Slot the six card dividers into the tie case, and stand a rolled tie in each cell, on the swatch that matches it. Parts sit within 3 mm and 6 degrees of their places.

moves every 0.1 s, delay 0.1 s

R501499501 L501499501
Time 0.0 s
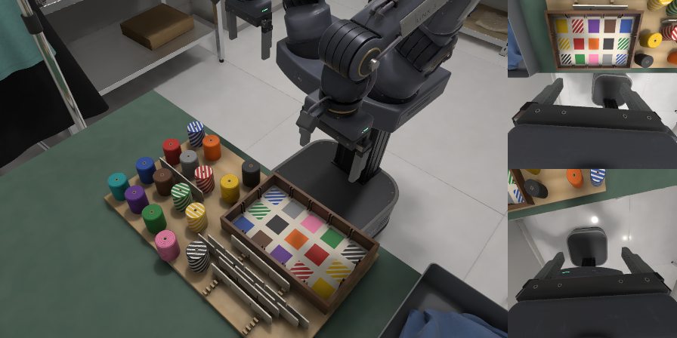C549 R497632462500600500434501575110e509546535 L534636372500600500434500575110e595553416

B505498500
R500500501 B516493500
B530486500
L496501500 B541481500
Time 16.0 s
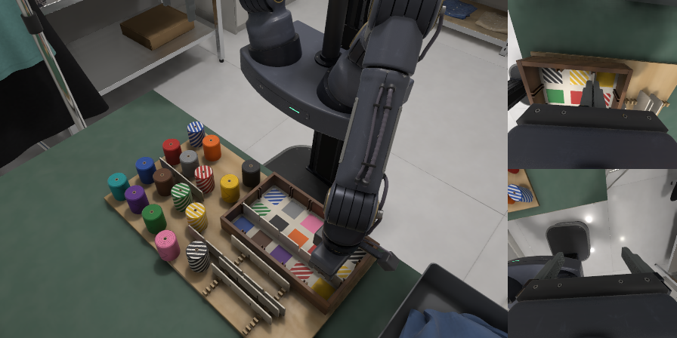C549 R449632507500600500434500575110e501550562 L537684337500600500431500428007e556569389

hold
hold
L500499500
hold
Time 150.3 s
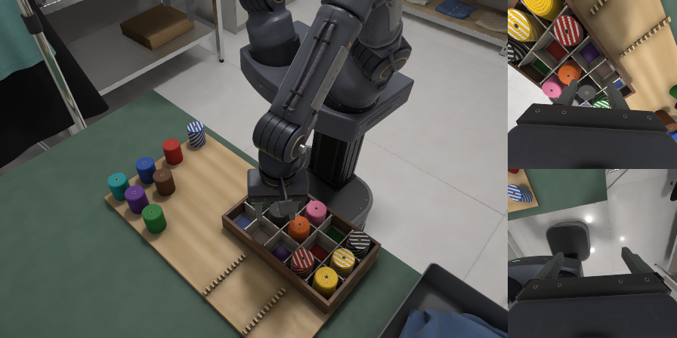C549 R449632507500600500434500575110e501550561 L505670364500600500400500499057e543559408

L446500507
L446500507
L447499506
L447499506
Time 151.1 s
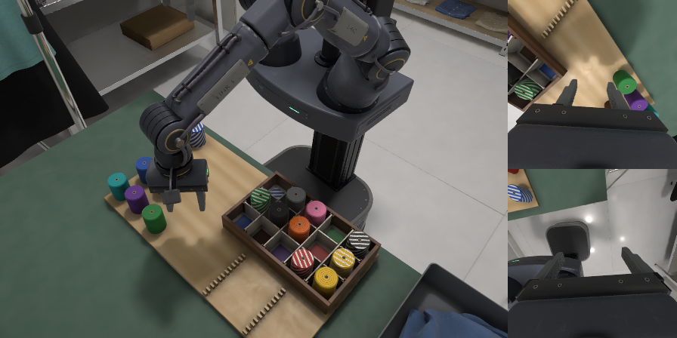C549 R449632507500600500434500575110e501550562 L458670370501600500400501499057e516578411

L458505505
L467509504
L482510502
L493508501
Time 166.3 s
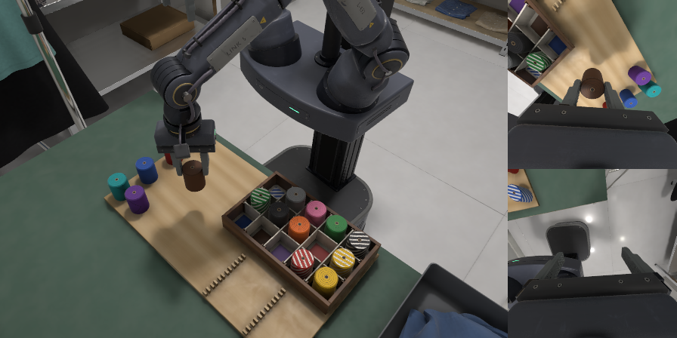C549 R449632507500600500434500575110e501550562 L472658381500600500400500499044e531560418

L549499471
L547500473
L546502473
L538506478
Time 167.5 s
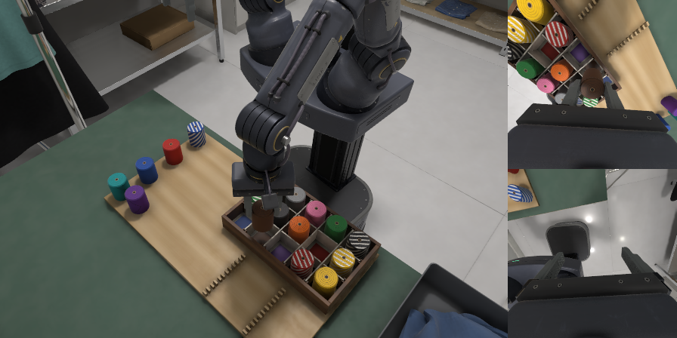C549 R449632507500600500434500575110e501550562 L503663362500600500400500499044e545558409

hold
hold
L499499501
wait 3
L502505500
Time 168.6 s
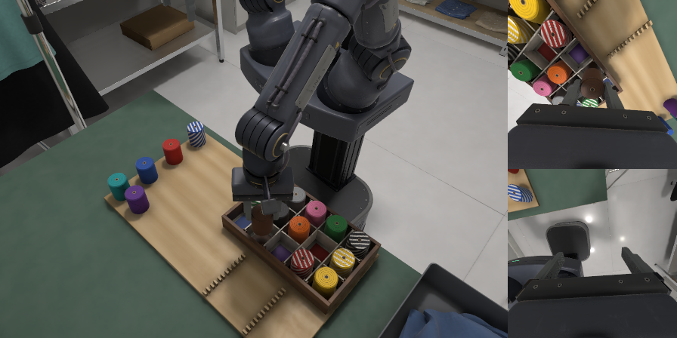C549 R449632507500600500434500575110e501550562 L503670361500600500400500499044e542561406

L501522501
L501514501
L500508500500500500513
L500504500
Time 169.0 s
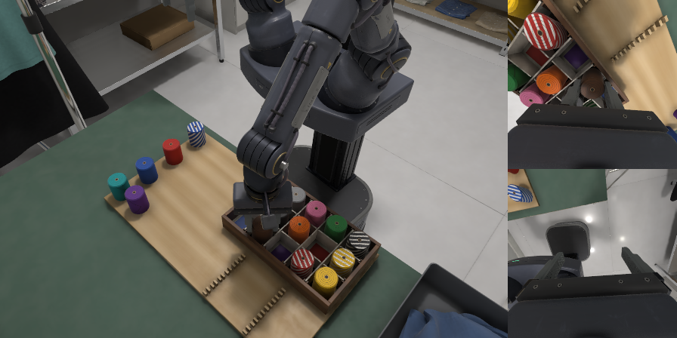C549 R449632507500600500434500575110e501550562 L503679361500600500400500499044e539564403

hold
hold
hold
hold
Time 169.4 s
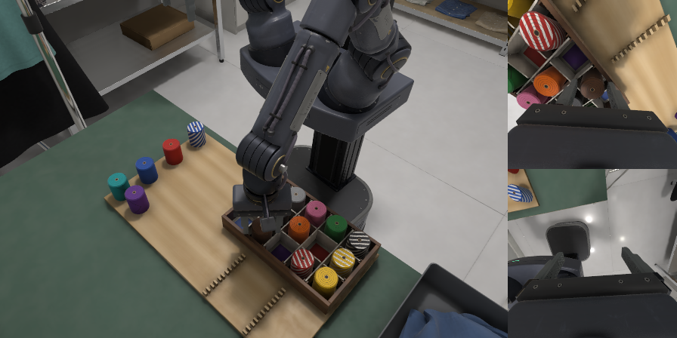C549 R449632507500600500434500575110e501550562 L503679361500600500400500499057e538565403

L501499501
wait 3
L501493500
L500486501
L495481502e501492510
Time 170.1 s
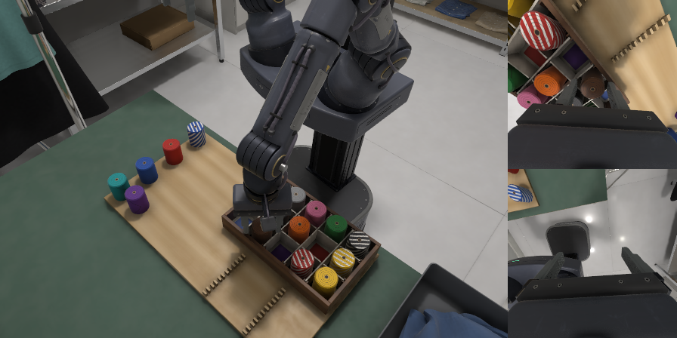C549 R449632507500600500434500575110e501550562 L503678361500600500400500499057e540563404

L488480504
L474484509
L461490513
L453495516
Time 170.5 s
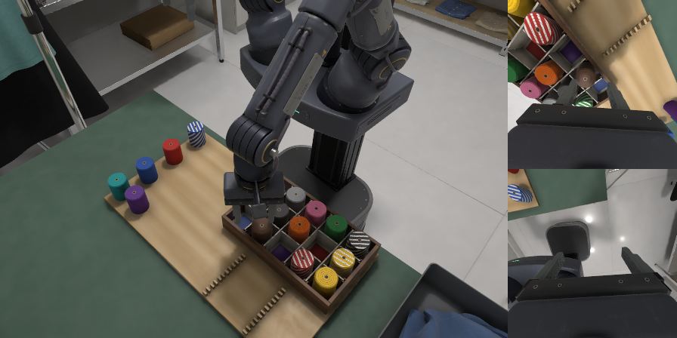C549 R449632507500600500434500575110e501550562 L495670364500600500400500499057e535563409

L451498516
L451499516
L450500516
L450500516
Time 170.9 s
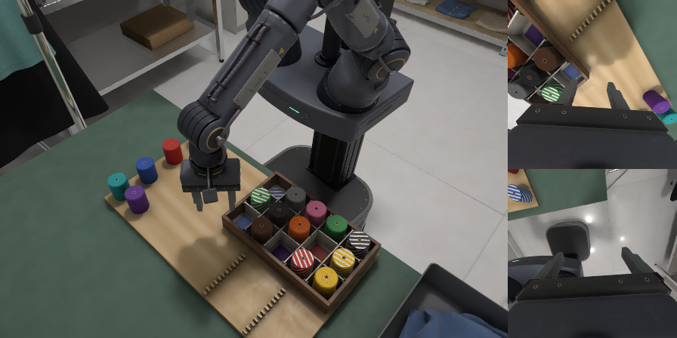C549 R449632507500600500434500575110e501550562 L474670371501600500400501499057e523569412

L450499516
L452499516
L451500516
L453501515
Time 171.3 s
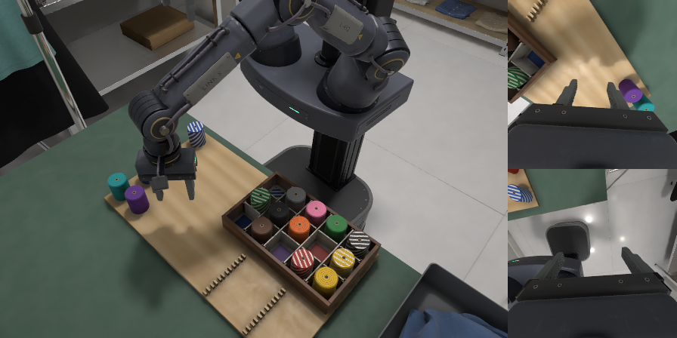C549 R449632508500600500434500575110e501550562 L452670379501600500400501499057e511580416

L455502514
L463506512
L471509509
L483509505
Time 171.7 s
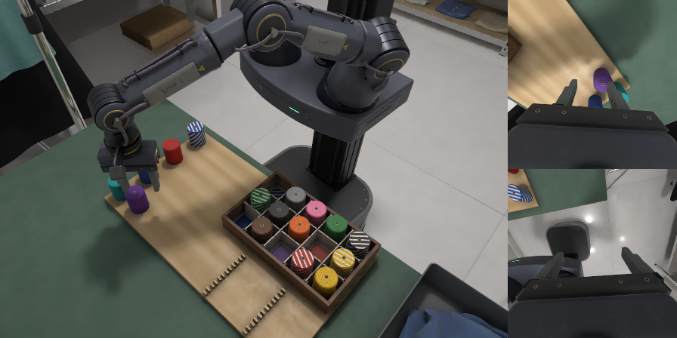C549 R449632508500600500434500575110e501550562 L433672385501600500400501499057e501596418

L493508502
L499504500
hold
L501500500
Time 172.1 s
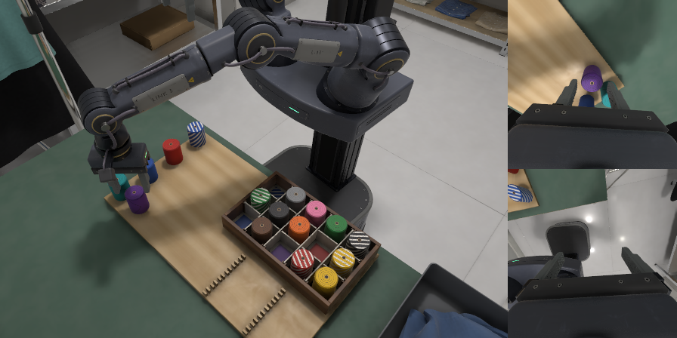C549 R449632508500600500434500575110e501550562 L430675386500600500400500499057e499599418

hold
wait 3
L502499500
hold
L502499500
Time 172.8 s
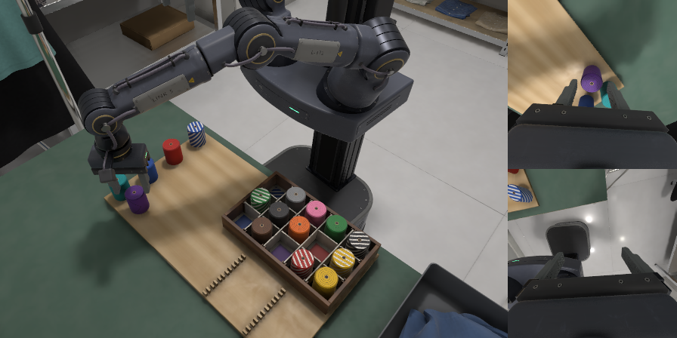C549 R449632508500600500434500575110e501550562 L430675386500600500400500499057e499599418

L502499500
hold
hold
L502505500
L502511500
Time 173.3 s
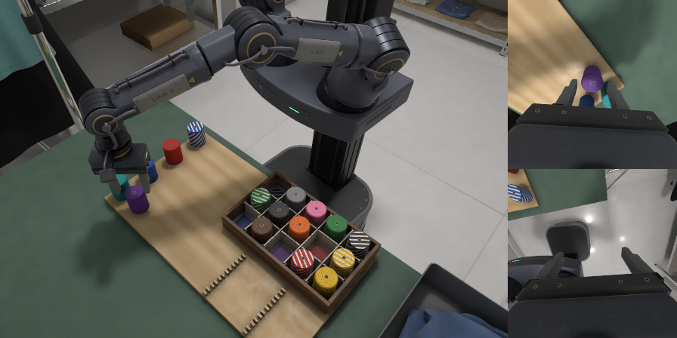C549 R449632508500600500434500575110e501550562 L430676386500600500400500499057e499599418

L502514500
L501511500
hold
L501501501
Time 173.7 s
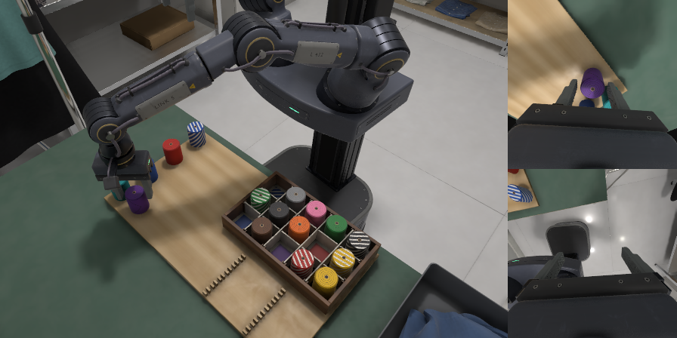C549 R449632508500600500434500575110e501550562 L430681386500600500400500499057e499601418

L501499500500500501483
L502499500
L502499500
hold
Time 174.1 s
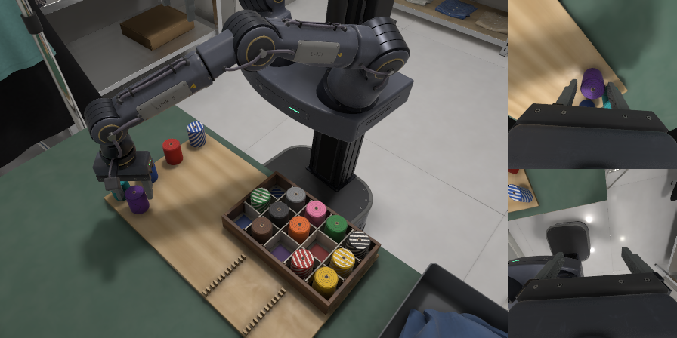C549 R449632508500600500434500575110e501550562 L431681386500600500400500499057e499600418

hold
hold
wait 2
L501493500500500500495
L501484500
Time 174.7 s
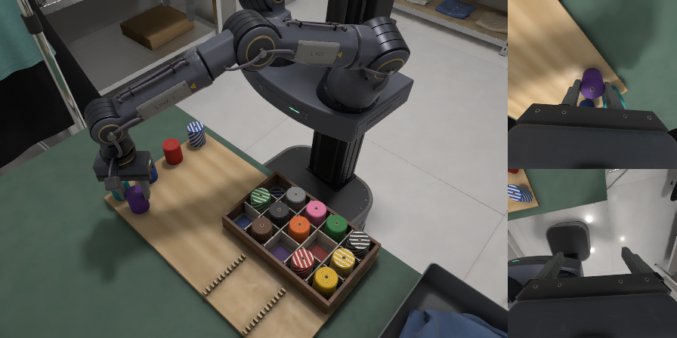C549 R449632508500600500434500575110e501550562 L431681386500600500400500499044e499600418

L501470500
L502462500
L505460499
L510467497
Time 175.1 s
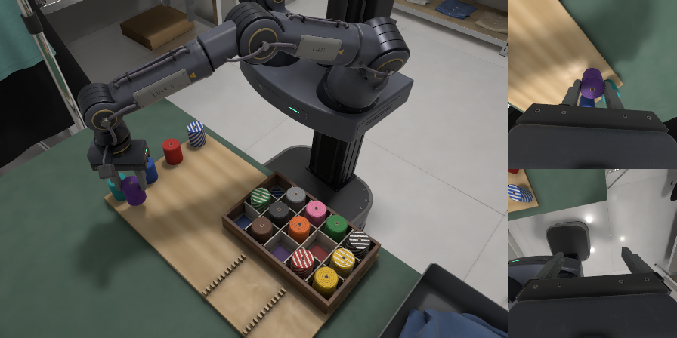C549 R449632508500600500434500575110e501550562 L431668386499600500400499499044e501594418

L524476491
L539484486
L548490482
L550496481
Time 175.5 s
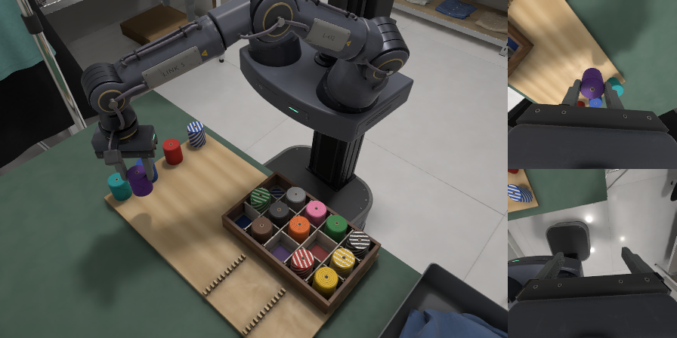C549 R449632508500600500434500575110e501550562 L442658381499600500400499499044e511578417

L552499480
L552499481
L552499480
L552499480
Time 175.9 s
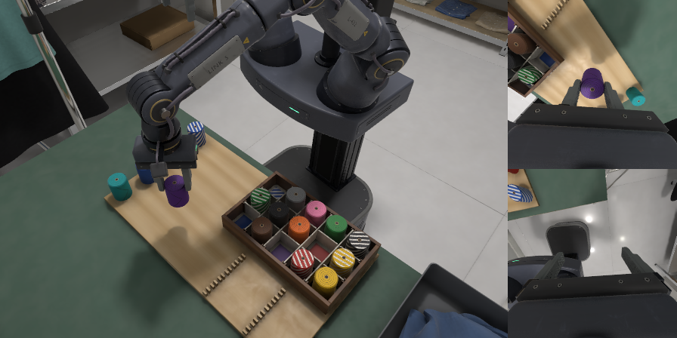C549 R449632508500600500434500575110e501550562 L464658372499600500400499499044e525567413

L551499481
L551499481
L552500481
L550500481
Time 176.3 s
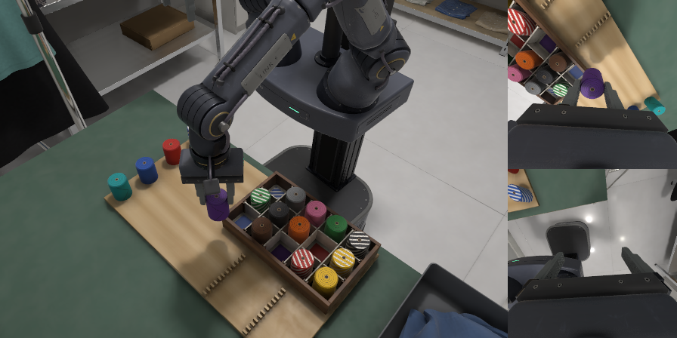C549 R449632507500600500434500575110e501550562 L486658363499600500400499499044e538561409

L550500481
L548501482
L541505485
L532508489
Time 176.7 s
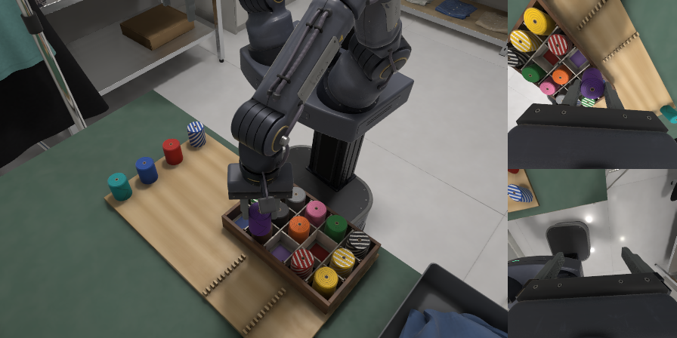C549 R449632507500600500434500575110e501550562 L507659354499600500400499499044e548558406

L518509494
L509508497
L503505499
hold
